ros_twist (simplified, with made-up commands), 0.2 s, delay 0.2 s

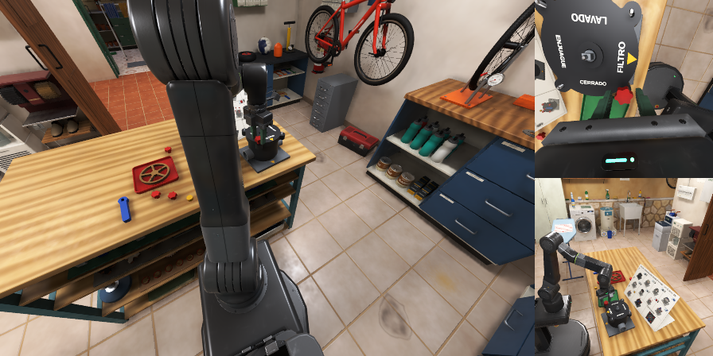R 476 -212 160, 0 0 -100, -92 -40 0, 42. Base. Camera -95 -29 586, 62 -24 -74, -36 -93 0

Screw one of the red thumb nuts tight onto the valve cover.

twist: {linear: {x: 0.000, y: 0.001, z: -0.002}, angular: {x: 0.00, y: 0.01, z: 0.05}}
gripper: {position: 0.000}
cmd_vel: {linear: {x: 0.000, y: 0.000}, angular: {z: 0.00}}
